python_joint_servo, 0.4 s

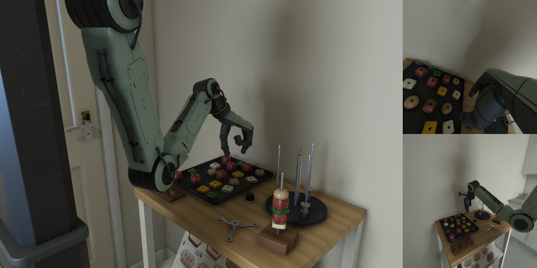R joints -19 10 112 -22 -92 34, 593 114 150, -1 2 -100, 93 -36 -1, 27, tips 19 24 148, 19 88 150, 8 52 89, -13 48 79. Torso joints 791. Base. Camera -253 -614 584, 65 69 -32, 73 -69 -1
arm.servo_j([-0.333, 0.172, 1.962, -0.383, -1.613, 0.590])
arm.gripper.move(0.027)
arm.move_thumb(0.019, 0.024, 0.148)
arm.move_index(0.019, 0.088, 0.150)
arm.move_middle(0.008, 0.052, 0.089)
arm.move_ring(-0.013, 0.048, 0.079)
torso.move(0.791)
base.move(0.000, 0.000, 0.000)

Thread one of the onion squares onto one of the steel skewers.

arm.servo_j([-0.205, 0.228, 1.686, -0.227, -1.301, 0.575])
arm.move_thumb(0.019, 0.023, 0.148)
arm.move_index(0.019, 0.087, 0.150)
arm.move_middle(0.007, 0.053, 0.089)
arm.move_ring(-0.013, 0.049, 0.079)
